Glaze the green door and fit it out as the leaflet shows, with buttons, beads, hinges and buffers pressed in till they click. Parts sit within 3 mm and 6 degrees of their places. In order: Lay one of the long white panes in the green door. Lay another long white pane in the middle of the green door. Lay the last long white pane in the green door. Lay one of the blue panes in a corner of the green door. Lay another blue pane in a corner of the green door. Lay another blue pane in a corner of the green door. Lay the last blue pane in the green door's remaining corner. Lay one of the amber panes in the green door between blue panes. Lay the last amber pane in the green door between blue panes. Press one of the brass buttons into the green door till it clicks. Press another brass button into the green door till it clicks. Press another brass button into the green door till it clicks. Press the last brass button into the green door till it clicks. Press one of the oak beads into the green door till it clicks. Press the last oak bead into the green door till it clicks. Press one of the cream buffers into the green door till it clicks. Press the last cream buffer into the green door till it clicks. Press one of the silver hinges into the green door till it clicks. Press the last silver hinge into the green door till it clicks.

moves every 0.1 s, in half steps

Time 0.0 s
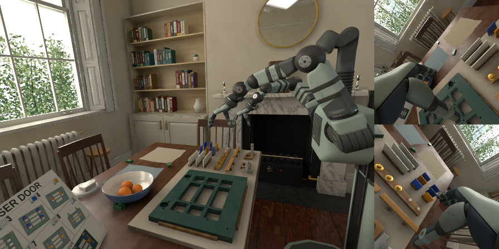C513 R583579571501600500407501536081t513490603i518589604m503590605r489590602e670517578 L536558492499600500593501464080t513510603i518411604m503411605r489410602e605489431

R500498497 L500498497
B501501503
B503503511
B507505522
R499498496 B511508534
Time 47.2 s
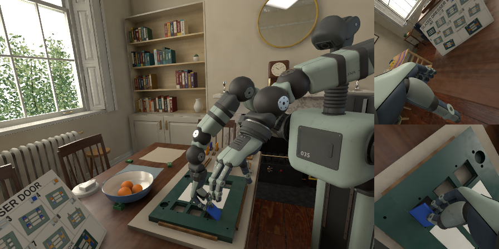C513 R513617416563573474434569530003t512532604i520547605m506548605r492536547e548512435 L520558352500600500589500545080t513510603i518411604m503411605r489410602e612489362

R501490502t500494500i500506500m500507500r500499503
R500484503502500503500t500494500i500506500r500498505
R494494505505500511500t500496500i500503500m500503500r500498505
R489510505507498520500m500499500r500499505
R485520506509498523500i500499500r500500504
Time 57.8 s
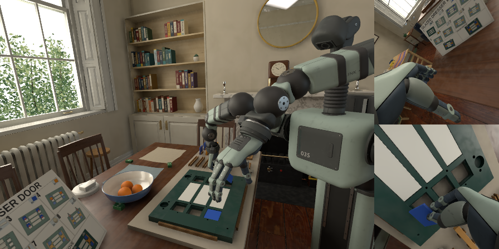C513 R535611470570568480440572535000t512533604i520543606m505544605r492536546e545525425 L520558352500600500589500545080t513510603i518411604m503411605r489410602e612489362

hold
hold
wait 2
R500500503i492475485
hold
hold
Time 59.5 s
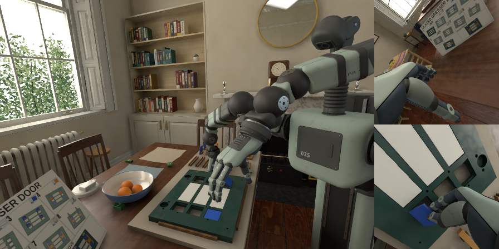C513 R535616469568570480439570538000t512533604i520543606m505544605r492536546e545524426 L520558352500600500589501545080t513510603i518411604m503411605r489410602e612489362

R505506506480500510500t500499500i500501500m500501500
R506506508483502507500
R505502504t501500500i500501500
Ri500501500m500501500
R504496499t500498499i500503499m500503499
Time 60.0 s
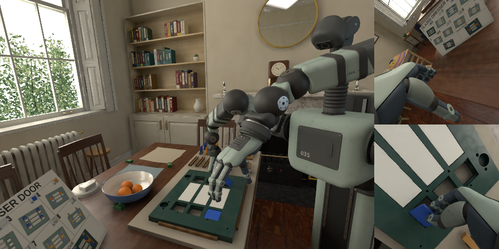C513 R535617470565571473437571532004t512530605i521546606m505547606r492536546e542523431 L520558352500600500589500545080t513510603i518411604m503411605r489410602e611489362

R503488500501498502500t501495499i501510499m500507499r500499503
R498484501501498504500t501494499i499508499m500507500r500498505
R495494504504498512500t501497500i499505500m500504500r500498507
R491510504507498520500i499500500
R485518506509496526500m500499500r500500504
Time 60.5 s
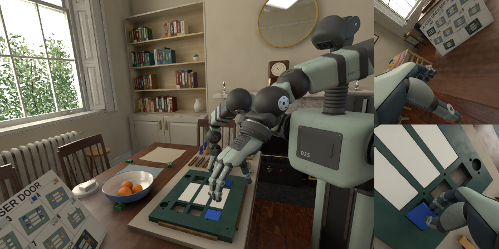C513 R533617471558578477429562533015t513525604i520553605m505553605r492533553e544522429 L520558352500600500589500545080t513510603i518411604m503411605r489410602e611489362

R483520507507496527500t500501500e505506486
R497512502506498523500e510496490
R512504496506498518500e517490490
R518500494e516486491
R514498495501500504500e508486501
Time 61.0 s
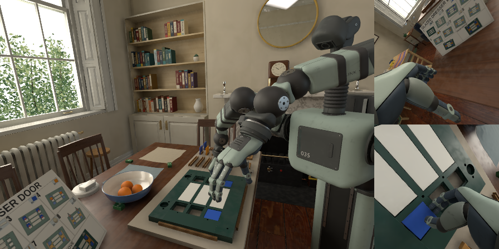C513 R533620471546587482420549535014t513526604i520552605m505552605r492534555e547521427 L520558352500600500589501545080t513510603i518411604m503411605r489410602e612489362

R500494500501500504500e505486506
R489492505502498506500e503486508
Re502492506
R497496502
hold
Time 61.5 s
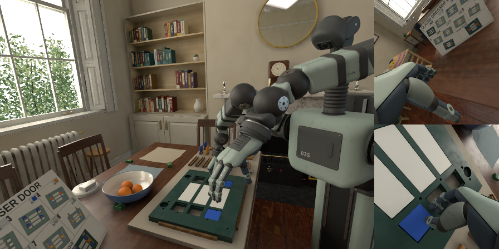C513 R532619471543589483418546534014t513526604i520552605m505552605r492534555e547517428 L520558352500600500589500545080t513510603i518411604m503411605r489410602e611489362

hold
R502482513501500502500t500498500i500502500m500502500e506478515
R499466530502500506500e508456536
R494466563501502509500m500502500
R489476591503502510500
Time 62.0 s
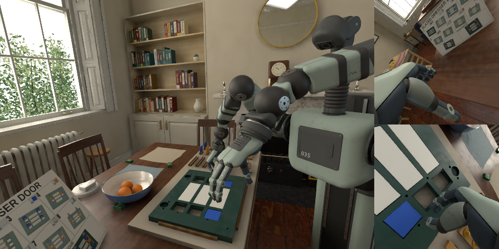C513 R531613481539591484417542536017t513524604i520554605m505554605r492534555e548511436 L520558352500600500589501545080t513510603i518411604m503411605r489410602e612489362

R485484607505500511500
R484486608505498511500
R487486608505500511500
R488486607505500514500
R488486607505500514500e484502590
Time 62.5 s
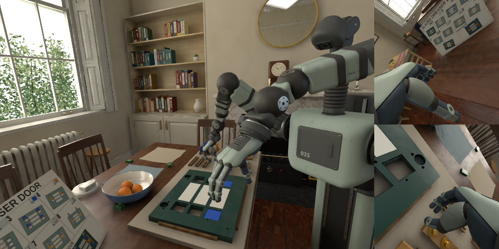C513 R526610509529595488412532537017t513524604i520554605m505555605r492534555e540507462 L520558352500600500589500545080t513510603i518411604m503411605r489410602e611489362

R487488608507500513500
R485490607505500511500
R487492605504500512500
R487492605505500514500
R485494607507500513500
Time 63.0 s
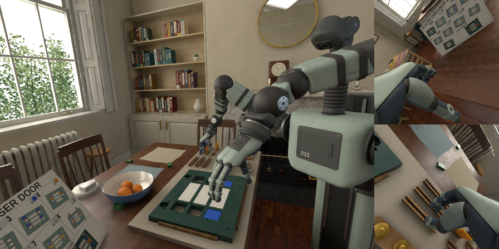C513 R522609538519598492410521538017t513524604i520554605m505555605r492534555e540509486 L520558352500600500589500545080t513510603i518411604m503411605r489410602e611489362

R485496607507502513500
R487496605507502513500e512532578
R487496605505500514500e510540576
R487498605507500513500
R488502603507502513500
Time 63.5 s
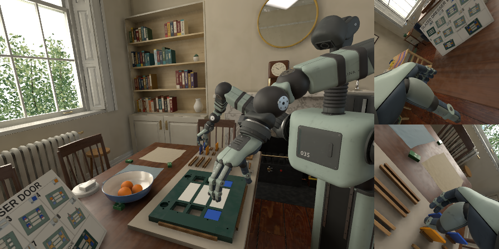C513 R518609567509600497408509539017t513524604i520554605m505555605r492534555e544518507 L520558352500600500589500545080t513510603i518411604m503411605r489410602e611489362

R488506597507502513500
R492512575505500511500
R495516551504500509500
R498512524
hold
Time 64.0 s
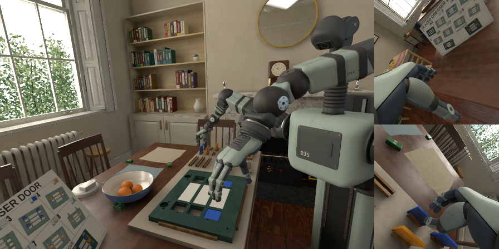C513 R516613582502600499408502540017t513524604i520554605m505555605r492534555e550527521 L520558352500600500589500545080t513510603i518411604m503411605r489410602e611489362

hold
R502496499
hold
hold
hold
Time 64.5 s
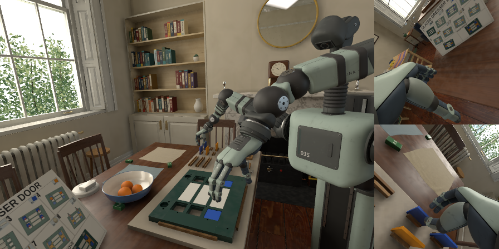C513 R516612582502600500408502540017t513524604i520554605m505555605r492534555e550527521 L520558352500600500589500545080t513510603i518411604m503411605r489410602e611489362

hold
R503498498
R505496496
R503496498
hold
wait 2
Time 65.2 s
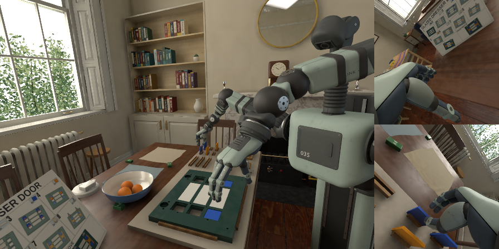C513 R516612581502600500408502540017t513524604i520554605m505555605r492534555e550527520 L520558352500600500589500545080t513510603i518411604m503411605r489410602e611489362

R503510500
R503520500
R503524500
R503520500i500499500m500499500
R503512500t500504500i500496500m500495500
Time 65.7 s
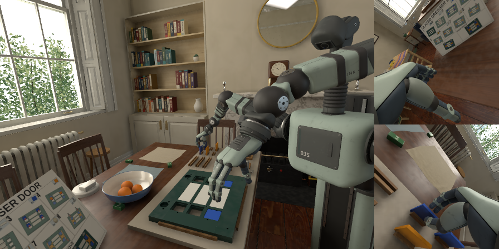C513 R516617582502600500408502540017t513524604i520554605m505554605r492534555e550529522 L520558352500600500589500545080t513510603i518411604m503411605r489410602e611489362

R502506499
Ri500496500m500495500
Rt500503500i500496500m500495500
R503498500t500503500i500496500m500495500
Ri500495500m500495500
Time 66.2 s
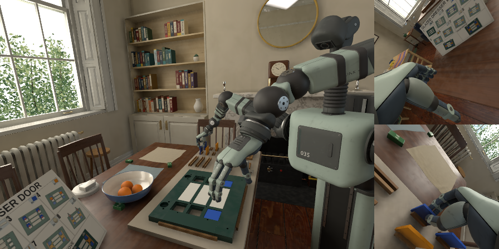C513 R516618582502600500408502540005t513530604i520548605m505546605r492534555e550530522 L520558352500600500589500545080t513510603i518411604m503411605r489410602e611489362

Rt500503500i500495500m500495500
Rt500499500i500495500m500500499
Rt501508497i499497498m500496497
Rt503526488i497489494m499488492r500500498
R502494499t506539475i495483489m498481488
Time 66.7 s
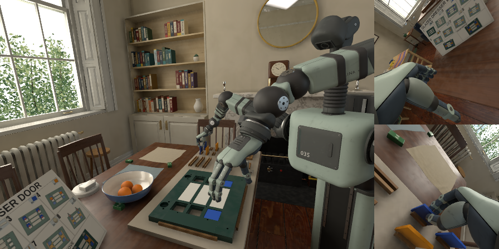C513 R516618582502600500408502540000t513532603i520544605m504544604r492534554e550530522 L520558352500600500589500545080t513510603i518411604m503411605r489410602e611489362

R502474496t507540472i495480488m498480486r500500497
R502454489500500497500t507539473m499480487
R493452456499500491500r500500498
R484464420498500487500t506538473r500500498
R475478397497500485500r500500498
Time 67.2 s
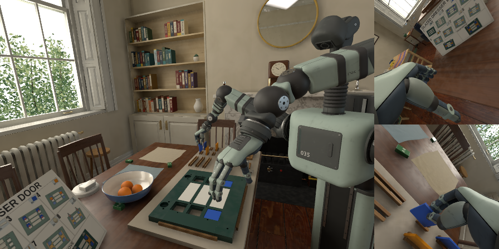C513 R513609570508600499409508540000t513533603i519544604m505544605r492534551e546522513 L520558352500600499589501545080t513510603i518411604m503411605r489410602e611489362

R475488390496500484500
R478492390494500485500r500500498
R479492392494500485500
R479492392496500484500
R478492390497500485500m498480486r500501499
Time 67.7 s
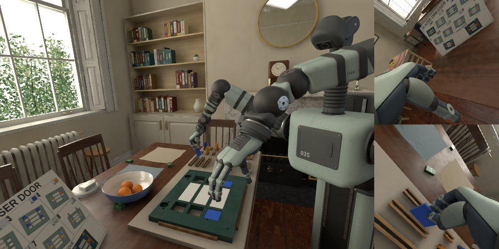C513 R507607542522597495411523539000t513533603i519544605m505544605r492534549e538514489 L520558352500600499589501545080t513510603i518411604m503411605r489410602e611489362

R476494392497502485500
R475494390496502484500
R476494392494500485500r500501499
R477496393495500486500
R478496390497500485500
